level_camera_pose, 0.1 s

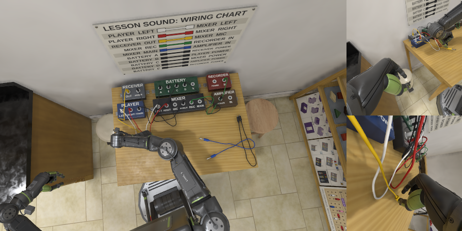R -128 1106 79, 40 82 -41, 74 -3 67, 6, tips 15 32 125, 16 61 126, 6 43 74, -10 40 66, -21 39 60. L -536 951 -109, 42 91 -3, -5 -1 -100, 6, tips 15 -31 125, 16 -62 125, 6 -44 75, -10 -40 66, -21 -39 59. Base. Camera 1965, 0 98 21, 100 0 0
R468777270540582459574497567006t500500500i500500500m500500500r500500500l500500500 L366738223542591497495499400006t500500500i500500500m500500500r500500500l500500500 B500500500

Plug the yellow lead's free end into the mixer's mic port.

R468781270540582460574497567006 L366738223541591497495499400006
